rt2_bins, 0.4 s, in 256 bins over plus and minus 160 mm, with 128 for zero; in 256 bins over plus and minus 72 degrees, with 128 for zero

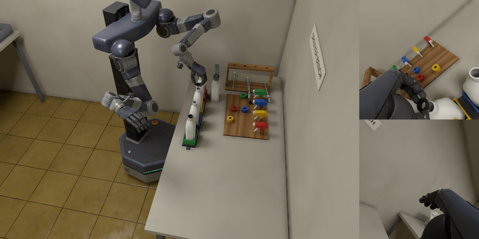R 381 -499 308, 74 -20 -65, 62 -17 76, 96, tips 15 -12 123, 21 106 124, 4 106 125, -13 107 122, -28 104 102. L 412 20 228, 0 0 -100, -97 -25 0, 19, tips 15 -28 124, 24 -62 125, 6 -61 125, -10 -43 56, -22 -42 51. Base. Camera 1036 -1242 1331, -37 61 -71, 87 50 -3

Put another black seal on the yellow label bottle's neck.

0 128 128 128 128 128 128 0 128 128 128 128 128 128 128 128 128 128 128 128 128 128 128 129 127 115 127 128 128 246 128 128 128 128 128 128 128 128 128 128 128 128 128 128 128 128 128 128
